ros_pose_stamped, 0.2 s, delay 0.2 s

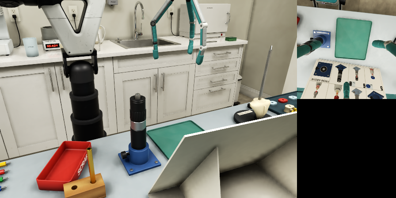R 410 230 303, 1 1 -100, 40 92 1, 128, tips 0 -70 200, 61 35 200, -61 35 200. Base. Camera 927 -98 432, -84 37 -40, 40 91 0
pose: {position: {x: 0.4101, y: 0.2303, z: 0.3026}, orientation: {x: 0.203, y: 0.979, z: 0.005, w: 0.002}}
gripper: {position: 0.1278}
thumb: {thumb_x: 0.0000, thumb_y: -0.0696, thumb_z: 0.1998}
index: {index_x: 0.0612, index_y: 0.0353, index_z: 0.1998}
middle: {middle_x: -0.0612, middle_y: 0.0353, middle_z: 0.1998}
base: {forward: 0.0000, left: 0.0000, turn_left: 0.000}

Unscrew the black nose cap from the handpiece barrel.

pose: {position: {x: 0.4268, y: 0.1219, z: 0.2608}, orientation: {x: 0.363, y: 0.932, z: -0.001, w: -0.001}}
gripper: {position: 0.0923}
thumb: {thumb_x: 0.0000, thumb_y: -0.0508, thumb_z: 0.1998}
index: {index_x: 0.0447, index_y: 0.0262, index_z: 0.1998}
middle: {middle_x: -0.0447, middle_y: 0.0254, middle_z: 0.1998}
base: {forward: 0.0000, left: 0.0001, turn_left: 0.000}
